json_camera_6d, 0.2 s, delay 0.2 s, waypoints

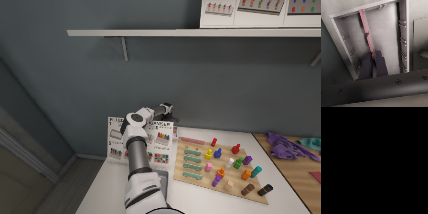R 49 189 891, 0 82 57, -12 57 -81, 9. Base. Camera 711, 0 -82 -57
{"arm": {"position": [0.049, 0.189, 0.891], "rotation": [0.992, 0.073, -0.100, -0.123, 0.568, -0.814], "gripper": 0.009}, "base": [0.000, 0.000, 0.000]}

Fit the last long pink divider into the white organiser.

{"arm": {"position": [0.049, 0.187, 0.889], "rotation": [0.992, 0.075, -0.105, -0.129, 0.565, -0.815], "gripper": 0.020}, "base": [0.000, 0.000, 0.000]}
